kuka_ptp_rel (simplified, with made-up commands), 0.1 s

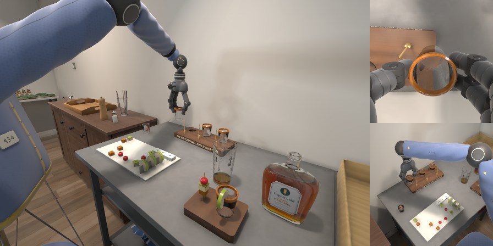R joints 127 -7 -120 72 -69 46 51, 809 213 158, -2 1 -100, -45 89 2, 43, tips 0 -33 176, 15 32 178, -15 33 178. Torso joints 448. Base. Camera 529 -701 401, 31 90 -32, 95 -32 1

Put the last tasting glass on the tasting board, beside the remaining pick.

PTP_REL {A1 -1.03, A2 -1.13, A3 -2.16, A4 -3.31, A5 0.35, A6 1.24, A7 -2.14}
GRIP(28.3)
